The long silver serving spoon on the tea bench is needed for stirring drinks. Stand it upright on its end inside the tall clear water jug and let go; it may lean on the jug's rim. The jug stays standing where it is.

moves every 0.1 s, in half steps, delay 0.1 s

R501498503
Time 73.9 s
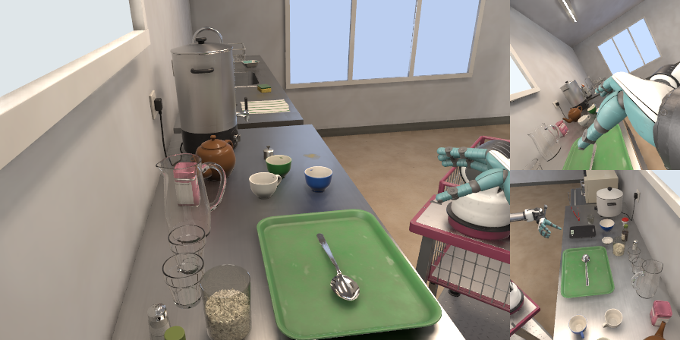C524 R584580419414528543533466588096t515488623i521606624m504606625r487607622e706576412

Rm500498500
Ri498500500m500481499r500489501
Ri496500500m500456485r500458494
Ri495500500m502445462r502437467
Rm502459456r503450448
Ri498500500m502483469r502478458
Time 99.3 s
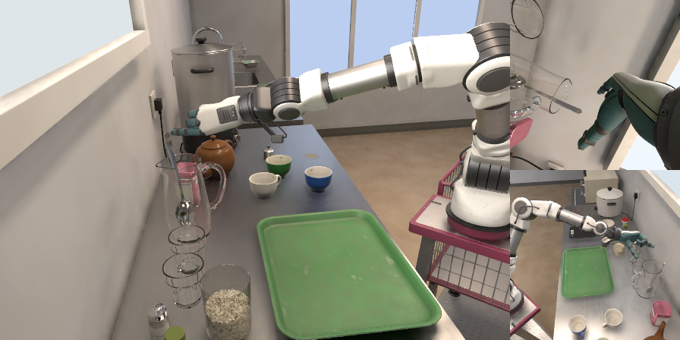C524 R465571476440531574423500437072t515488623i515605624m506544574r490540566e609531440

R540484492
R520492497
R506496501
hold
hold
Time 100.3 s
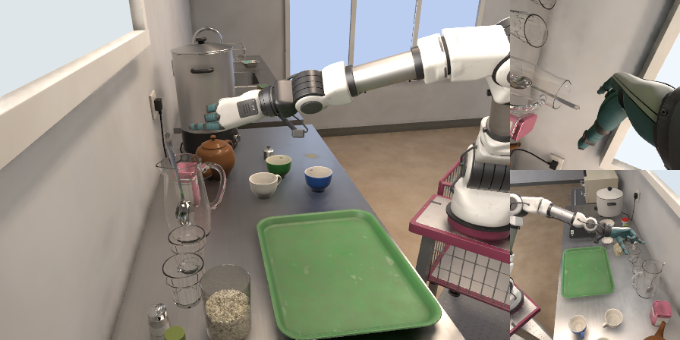C524 R474568474440531574422500437072t515488623i515605624m506544574r490540566e618529438

hold
hold
hold
hold
hold
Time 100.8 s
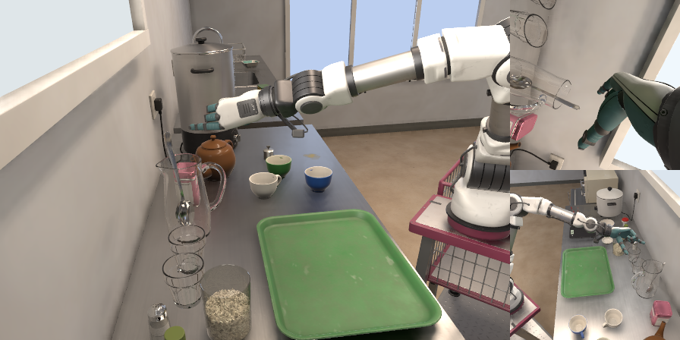C524 R474568474440531574422500437072t515488623i515605624m506544574r490540566e618529438

done
